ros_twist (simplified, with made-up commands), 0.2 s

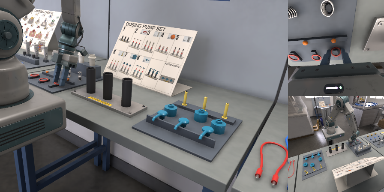R 380 192 17, -31 3 -95, -2 -100 -3, 34. Base. Camera -199 -610 339, 78 51 -36, 57 -82 8

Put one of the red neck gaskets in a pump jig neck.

twist: {linear: {x: 0.000, y: 0.000, z: 0.000}, angular: {x: 0.00, y: 0.00, z: 0.00}}
gripper: {position: 0.033}
cmd_vel: {linear: {x: 0.000, y: 0.000}, angular: {z: 0.00}}
